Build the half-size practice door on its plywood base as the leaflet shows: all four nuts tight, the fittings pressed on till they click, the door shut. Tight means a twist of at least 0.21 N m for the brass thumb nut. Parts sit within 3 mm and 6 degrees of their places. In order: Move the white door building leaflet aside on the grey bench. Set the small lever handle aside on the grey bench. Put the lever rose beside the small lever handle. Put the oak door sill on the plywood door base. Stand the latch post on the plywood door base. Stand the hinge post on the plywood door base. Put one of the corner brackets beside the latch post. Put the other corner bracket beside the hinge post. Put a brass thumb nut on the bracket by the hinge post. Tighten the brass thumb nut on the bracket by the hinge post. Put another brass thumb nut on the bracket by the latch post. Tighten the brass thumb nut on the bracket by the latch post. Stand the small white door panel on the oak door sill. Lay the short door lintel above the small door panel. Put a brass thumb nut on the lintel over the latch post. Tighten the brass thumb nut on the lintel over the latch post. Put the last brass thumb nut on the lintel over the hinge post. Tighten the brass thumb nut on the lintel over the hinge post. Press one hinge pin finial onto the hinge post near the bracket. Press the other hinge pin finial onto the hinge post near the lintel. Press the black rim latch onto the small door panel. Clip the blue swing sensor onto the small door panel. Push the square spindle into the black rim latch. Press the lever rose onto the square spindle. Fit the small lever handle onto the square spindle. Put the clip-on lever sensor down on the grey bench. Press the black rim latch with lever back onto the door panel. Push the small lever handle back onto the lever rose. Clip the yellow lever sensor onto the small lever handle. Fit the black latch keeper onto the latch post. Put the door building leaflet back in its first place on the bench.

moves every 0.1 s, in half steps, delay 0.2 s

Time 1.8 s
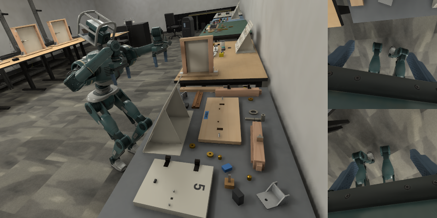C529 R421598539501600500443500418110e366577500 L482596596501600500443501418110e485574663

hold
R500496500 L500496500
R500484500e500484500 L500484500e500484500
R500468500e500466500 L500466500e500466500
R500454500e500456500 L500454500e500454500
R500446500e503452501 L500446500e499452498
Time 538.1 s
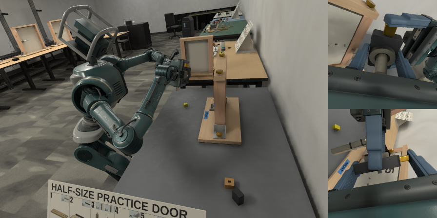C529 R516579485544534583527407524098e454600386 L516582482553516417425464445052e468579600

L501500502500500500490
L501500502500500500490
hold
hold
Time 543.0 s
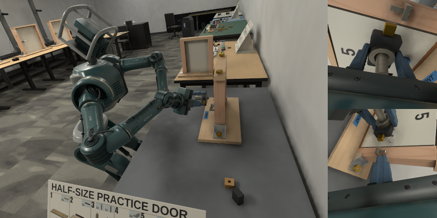C529 R525606452566547558535412531000e432596373 L541616481600500492500600499052e478577549

L498498501502500499500
hold
L500498500
hold
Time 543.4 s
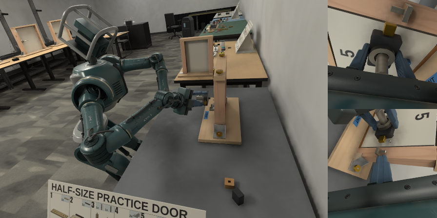C529 R525606452566547558535412531000e432596373 L541616481600501492499600500052e478578549

hold
hold
L499496498
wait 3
L513498500499500498500
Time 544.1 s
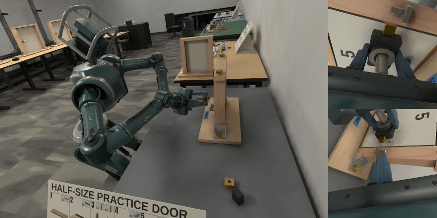C529 R525606452566547558535412531000e432596373 L541615481600501492499600500052e478578549

L527496499501498496500
L529498499
L520498497
L510498499
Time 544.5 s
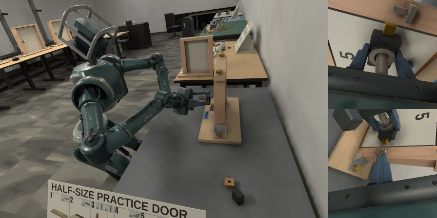C529 R525606452566547558535412531000e432596373 L545615481600499493501600500052e478578549

hold
L500498500
hold
L502498499
L505498496
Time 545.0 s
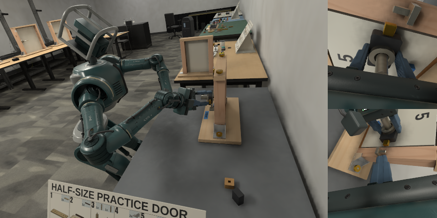C529 R525606452566547558535412531000e432596373 L547615481600499493501600500052e478579548

L507498496
L509498497
L511498496499498498500
L508498497
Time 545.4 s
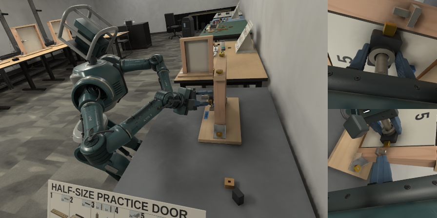C529 R525606452566547558535412531000e432596373 L548615480600499493501600501052e478579547

hold
hold
L509498497
L518498496
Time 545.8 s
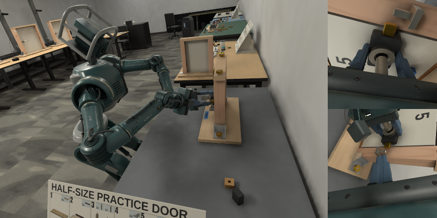C529 R525606452566547558535412531000e432596373 L550615480600498494502600500052e478580546

L514498497
hold
hold
L508498497
L504498499
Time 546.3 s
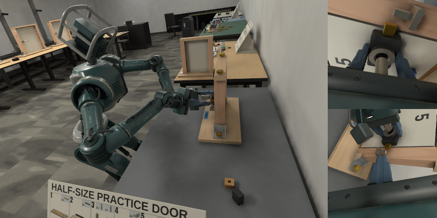C529 R525606452566547558535412531000e432596373 L551615479600499494501600501052e478580546

hold
L504498499499500498514
L504498499499500498510
hold
hold
